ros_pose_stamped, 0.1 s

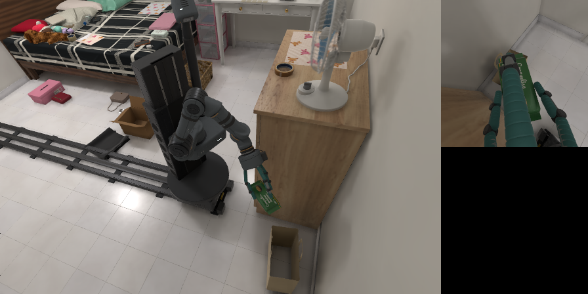R 580 -8 661, 67 -19 -72, 12 -93 35, 89. Base. Camera 910 -489 1632, -52 41 -75, 69 72 -9
pose: {position: {x: 0.5805, y: -0.0085, z: 0.6614}, orientation: {x: 0.920, y: 0.119, z: 0.345, w: 0.145}}
gripper: {position: 0.0885}
base: {forward: 0.0000, left: 0.0000, turn_left: 0.000}

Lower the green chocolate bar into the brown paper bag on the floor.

pose: {position: {x: 0.5814, y: -0.0087, z: 0.6613}, orientation: {x: 0.920, y: 0.119, z: 0.345, w: 0.145}}
gripper: {position: 0.0749}
